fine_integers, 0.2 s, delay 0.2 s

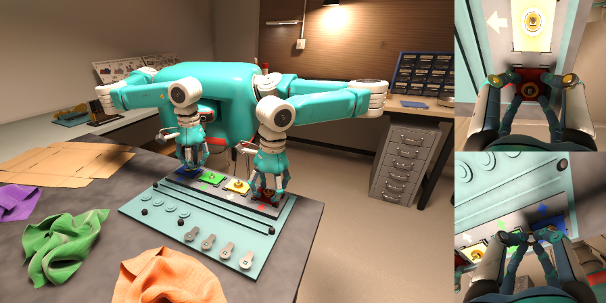R 395 114 874, 0 0 -100, -97 -25 0, 14, tips 0 -13 121, 15 0 122, 0 15 122, -15 0 122. L 419 348 845, 1 -1 -100, -80 -61 -1, 46, tips 0 31 123, 28 0 123, 0 -29 123, -28 0 123. Base. Camera 919 432 1221, -83 -33 -46, -36 93 -3
39548,11401,87428,-24784,19287,63,1440,0,-1253,12146,1525,0,12241,0,1527,12230,-1463,0,12223,41861,34792,84470,-28149,13940,-228,4626,0,3071,12273,2845,0,12255,0,-2894,12272,-2831,0,12295,0,0,0

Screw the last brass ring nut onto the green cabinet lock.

39345,12032,87423,-24944,19096,85,0,0,-161,11536,-461,0,11105,0,-460,11097,533,0,11020,42060,34198,84499,-28102,14060,-218,4487,0,2998,12294,2850,0,12253,0,-2916,12267,-3001,0,12298,234,-120,202
